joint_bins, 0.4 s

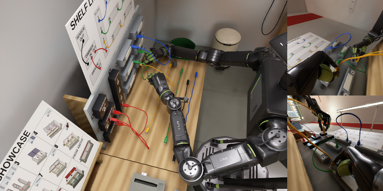R joints 52 25 -16 31 138 -76 -129, 673 -235 93, 70 66 -28, -12 49 86, 0, tips 16 37 125, 16 58 126, 7 45 62, -10 43 55, -22 42 50. L joints 73 32 -82 102 -13 -23 61, 583 -58 180, 76 -40 -52, -14 67 -72, 1, tips 15 -36 124, 16 -58 126, 7 -45 63, -10 -43 56, -22 -42 50. Torso joints 347. Base. Camera 365 675 1066, 20 -56 -80, -96 -28 -5

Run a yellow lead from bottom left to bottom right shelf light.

145 122 126 95 125 115 117 0 128 128 128 128 128 128 128 128 128 128 128 128 128 128 128 128 128 128 127 128 129 128 0 128 128 128 128 128 128 128 128 128 128 128 128 128 128 128 128 128 128 128
